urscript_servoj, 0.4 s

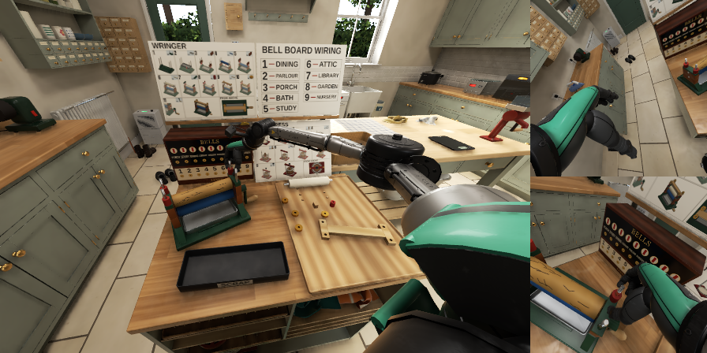R joints 81 47 -82 73 -93 47 -158, 639 -208 194, -3 31 -95, 99 14 1, 26, tips 15 18 124, 15 75 125, 6 44 74, -10 40 66, -21 40 59. L joints 7 120 25 105 113 -74 26, 419 338 505, 0 0 -100, -100 0 0, 96, tips 15 12 123, 21 -106 124, 4 -106 125, -13 -107 122, -28 -104 102. Torso joints 359. Base. Head -29 35. Camera 90 -43 573, 70 -40 -59, -49 -87 1
servoj([1.4184, 0.8190, -1.4349, 1.2792, -1.6221, 0.8192, -2.7505]) # right
rq_move(185) # right
set_thumb([0.015, 0.018, 0.124]) # right
set_index([0.015, 0.075, 0.125]) # right
set_middle([0.006, 0.044, 0.074]) # right
set_ring([-0.010, 0.040, 0.066]) # right
set_little([-0.021, 0.040, 0.059]) # right
servoj([0.1262, 2.0985, 0.4284, 1.8241, 1.9716, -1.2986, 0.4499]) # left
rq_move(0) # left
set_thumb([0.015, 0.012, 0.123]) # left
set_index([0.021, -0.106, 0.124]) # left
set_middle([0.004, -0.106, 0.125]) # left
set_ring([-0.013, -0.107, 0.122]) # left
set_little([-0.028, -0.104, 0.102]) # left
set_torso([0.359])
set_base([0.000, 0.000, 0.0000])
set_head([-0.5121, 0.6092])

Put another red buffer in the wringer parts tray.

servoj([1.4188, 0.8189, -1.4351, 1.2795, -1.6229, 0.8194, -2.7494]) # right
rq_move(203) # right
set_thumb([0.015, 0.023, 0.124]) # right
set_index([0.015, 0.071, 0.125]) # right
set_ring([-0.010, 0.040, 0.065]) # right
set_little([-0.021, 0.040, 0.060]) # right
set_base([0.000, 0.000, 0.0001])
